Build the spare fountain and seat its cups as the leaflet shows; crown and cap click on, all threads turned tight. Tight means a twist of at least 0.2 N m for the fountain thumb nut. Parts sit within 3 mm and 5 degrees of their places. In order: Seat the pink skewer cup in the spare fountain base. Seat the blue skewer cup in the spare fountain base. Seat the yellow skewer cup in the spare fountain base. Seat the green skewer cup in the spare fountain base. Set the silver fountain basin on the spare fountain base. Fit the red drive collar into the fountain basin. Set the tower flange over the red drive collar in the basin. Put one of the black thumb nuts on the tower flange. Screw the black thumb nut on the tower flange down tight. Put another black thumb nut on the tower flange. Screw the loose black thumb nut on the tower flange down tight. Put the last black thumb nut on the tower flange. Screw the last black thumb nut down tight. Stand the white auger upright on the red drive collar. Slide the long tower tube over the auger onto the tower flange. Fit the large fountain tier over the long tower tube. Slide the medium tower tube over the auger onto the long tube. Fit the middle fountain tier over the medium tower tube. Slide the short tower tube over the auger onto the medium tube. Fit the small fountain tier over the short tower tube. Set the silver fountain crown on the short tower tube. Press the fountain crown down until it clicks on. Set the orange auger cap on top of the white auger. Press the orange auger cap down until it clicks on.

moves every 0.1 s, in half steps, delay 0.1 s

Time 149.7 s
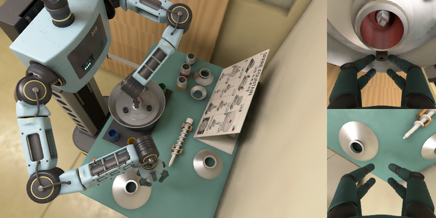C565 R494739288508597477594499533029t518478631i519523631m481522631r481478631e417690276 L472745392495583556400500491026t519521631i519479631m481480631r481520631e516675422

L479498477
L490498453
L511498444i500504499
L526500450i500509498
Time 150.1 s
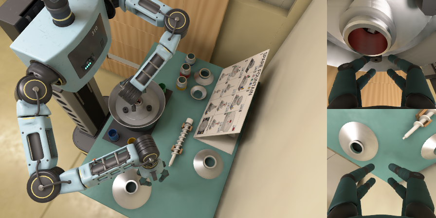C565 R494739289508597477594500533029t518478631i519523631m481522631r481478631e417690277 L470745388495581559400500491034t519521631i519471633m481479631r481521631e514676416

L536500481i500510497
L537500516i500503499
L527500550e524484543
L510500568i500499501
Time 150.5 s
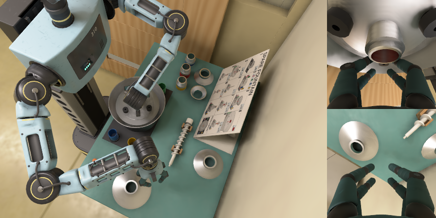C565 R494739288508597478594499533029t518478631i519523631m481522631r481478631e417690276 L475745385495581559400500492025t519521631i519480630m481479631r481521631e513676415

L488498567
L472500558t499492499
L463500525t499492499
L458500488t500497500
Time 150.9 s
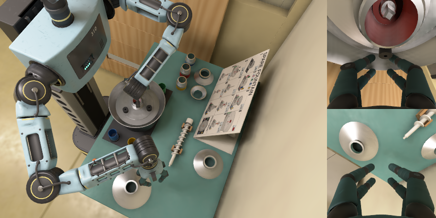C565 R494739289508597477594499533029t518478631i519523631m481522631r481478631e417690277 L473745395495581558400500492026t519522631i519479631m481479631r481521631e516674422

L470500456t500501500
L488500436t500501500
L512500438t500501500
L528498449i500509498
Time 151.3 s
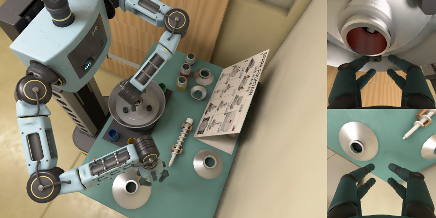C565 R494739289508597477594500533029t518478631i519523631m481522631r481478631e417690277 L470745388495581559400500491034t518521631i519470633m481479631r481521631e514676416

L537498484i500510497
L539498517i500504499
L527500550i500501500
L508500567i500499500
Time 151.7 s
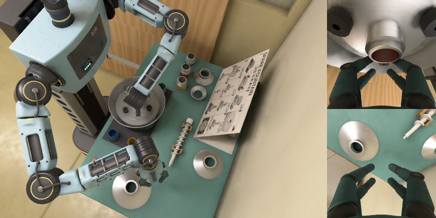C565 R494739288508597478594499533029t518478631i519523631m481522631r481478631e417690276 L475744385495581559400500492024t518521631i519480631m481479631r481521631e513675415

L488500567
L474502559t499493499i500499500
L463500525t499492498
L458500488t500498499
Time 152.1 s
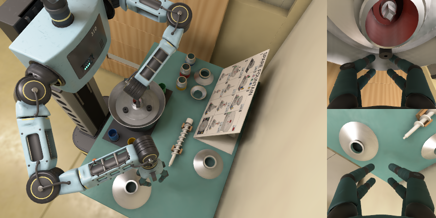C565 R494739289508597477594499533029t518478631i519523631m481522631r481478631e417690277 L473745395495581558400500492026t518522631i519479631m481479631r481521631e516674422

L468498455
L487500438
L511500440t500501501
L527500451i500510498
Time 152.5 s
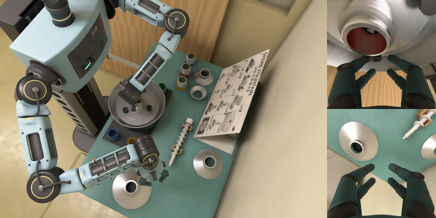C565 R494739289508597477594500533029t518478631i519523631m481522631r481478631e417690277 L470745388495581559400500491034t518521631i519470633m481479631r481521631e514676416

L538498482i500511498
L540498515i500504499
L527500550i500501500
L510500568i500499500
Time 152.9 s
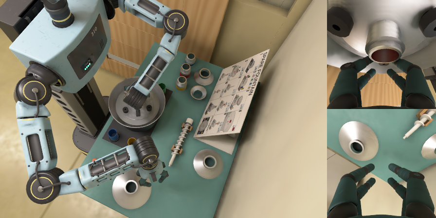C565 R494739288508597478594499533029t518478631i519523631m481522631r481478631e417690276 L475744385495581559400500492025t518521631i519480631m481479631r481521631e513676415

L487500568
L472500558t499492498
L463500525t500492498
L458500488t500497499
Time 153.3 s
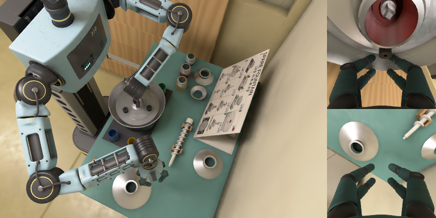C565 R494739289508597477594499533029t518478631i519523631m481522631r481478631e417690277 L473745395495581558400500492026t518521631i519480631m481479631r481521631e516675422

L471500454t500500501
L488500436t500501500
L512500438t500501500
L527498451i500509498
